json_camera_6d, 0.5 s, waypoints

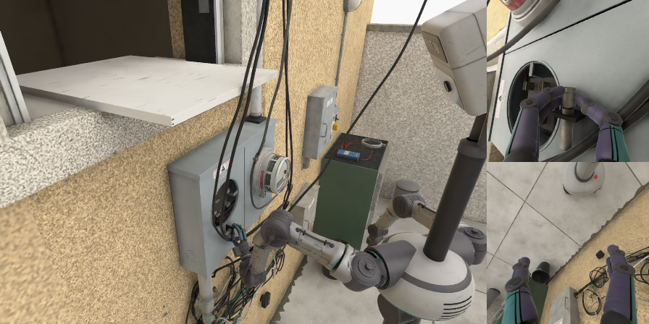R 569 440 1376, 0 89 46, -96 13 -24, 83, tips 0 -50 96, 8 49 97, -8 49 97. L -31 231 1068, -38 -80 46, -50 60 62, 11, tips 0 13 95, 8 -9 96, -8 -10 97. Camera 2167, 0 -89 -46
{"right": {"position": [0.569, 0.440, 1.376], "rotation": [0.271, 0.446, -0.853, -0.963, 0.126, -0.240], "gripper": 0.083, "thumb": [0.000, -0.050, 0.096], "index": [0.008, 0.049, 0.097], "middle": [-0.008, 0.049, 0.097]}, "left": {"position": [-0.031, 0.231, 1.068], "rotation": [0.778, -0.004, 0.629, -0.501, 0.599, 0.624], "gripper": 0.011, "thumb": [0.000, 0.013, 0.095], "index": [0.008, -0.009, 0.096], "middle": [-0.008, -0.010, 0.097]}}

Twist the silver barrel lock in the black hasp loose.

{"right": {"position": [0.568, 0.440, 1.377], "rotation": [0.271, 0.445, -0.853, -0.963, 0.127, -0.239], "gripper": 0.083, "thumb": [0.000, -0.050, 0.096], "index": [0.008, 0.049, 0.097], "middle": [-0.008, 0.049, 0.097]}, "left": {"position": [-0.033, 0.231, 1.069], "rotation": [0.807, -0.038, 0.590, -0.424, 0.658, 0.622], "gripper": 0.028, "thumb": [0.000, 0.021, 0.097], "index": [0.008, -0.018, 0.096], "middle": [-0.008, -0.017, 0.097]}}
